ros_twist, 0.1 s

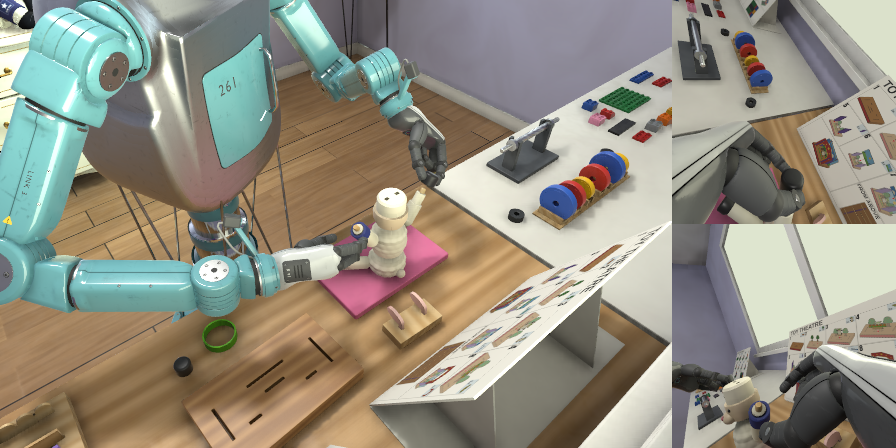R 410 -165 912, 19 92 -35, 95 -8 29, 27, tips 15 17 124, 15 76 125, 6 43 74. L 500 28 933, 34 -83 -45, -62 -55 56, 13, tips 15 -27 124, 15 -65 125, 7 -44 63. Base. Camera 612 -671 1460, -29 67 -68, 92 38 -2

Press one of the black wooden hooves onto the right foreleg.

right_twist: {linear: {x: 0.000, y: 0.000, z: 0.000}, angular: {x: 0.00, y: 0.00, z: 0.00}}
right_gripper: {position: 0.027}
right_thumb: {thumb_x: 0.000, thumb_y: 0.000, thumb_z: 0.000}
right_index: {index_x: 0.000, index_y: 0.000, index_z: 0.000}
right_middle: {middle_x: 0.000, middle_y: 0.000, middle_z: 0.000}
left_twist: {linear: {x: -0.011, y: -0.010, z: -0.034}, angular: {x: 0.00, y: 0.00, z: 0.00}}
left_gripper: {position: 0.000}
left_thumb: {thumb_x: 0.000, thumb_y: 0.000, thumb_z: 0.000}
left_index: {index_x: 0.000, index_y: 0.000, index_z: 0.000}
left_middle: {middle_x: 0.000, middle_y: 0.000, middle_z: 0.000}
cmd_vel: {linear: {x: 0.000, y: 0.000}, angular: {z: 0.00}}
